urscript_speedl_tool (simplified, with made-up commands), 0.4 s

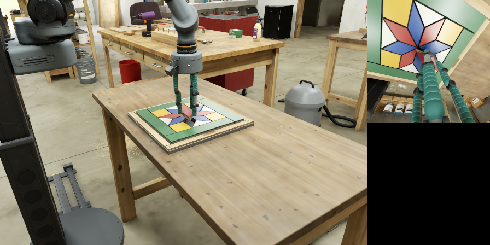R 2 384 916, 0 100 0, 100 0 9, 47. Base. Camera 451, -2 43 90, 100 4 0

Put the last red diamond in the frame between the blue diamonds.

speedl(in_tool([-0.019, 0.006, 0.024, 0.01, 0.01, -0.10]), a=5)
rq_move(170)
set_base([0.000, 0.000, 0.000])
